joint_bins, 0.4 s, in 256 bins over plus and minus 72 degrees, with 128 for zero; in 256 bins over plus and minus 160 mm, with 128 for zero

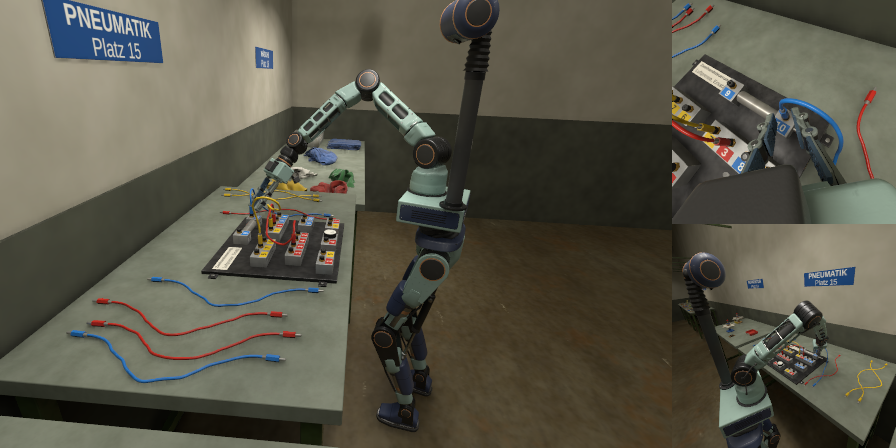R joints 19 50 42 100 12 15 -71, 613 264 973, 30 58 -76, 90 -44 2, 28. Torso joints 416. Base. Camera -160 1370 1445, 35 -86 -38, -92 -39 4

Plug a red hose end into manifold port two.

129 107 127 135 123 133 120 52 128 128 128 128
